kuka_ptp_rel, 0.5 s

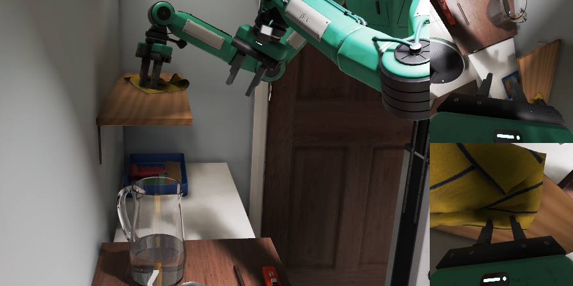R joints 34 10 -9 84 22 -103 -30, 692 -238 365, 20 16 -97, -65 76 -1, 40. L joints 39 44 -55 133 44 -90 -48, 472 142 432, 37 -21 -90, 81 -41 43, 40. Torso joints 937. Base. Camera 639 1175 618, -10 -95 -30, -99 10 2

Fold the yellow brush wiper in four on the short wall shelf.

R: PTP_REL {A1 -0.24, A2 -0.61, A3 -1.40, A4 0.79, A5 0.85, A6 -0.51, A7 -1.71}
R: GRIP(39.8)
